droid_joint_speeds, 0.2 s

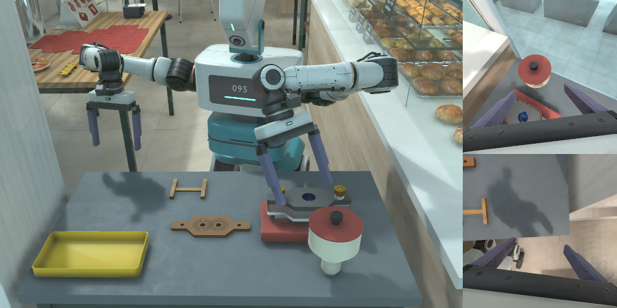R joints 146 80 -121 127 -73 98 -138, 343 -340 94, 14 1 -99, 8 -100 0, 128. L joints 124 34 -104 92 -94 103 -79, 546 272 183, 34 42 -84, 78 -63 0, 128. Torso joints 193. Base. Camera 1384 386 788, -81 -27 -52, -31 95 -3

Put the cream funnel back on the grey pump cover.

[-0.01, 0.01, -0.01, 0.01, -0.01, -0.01, 0.00, 0.00, 0.18, -0.28, -0.49, -0.20, -0.03, -0.04, 0.36, 0.00, 0.004, 0.000, 0.000, 0.00]
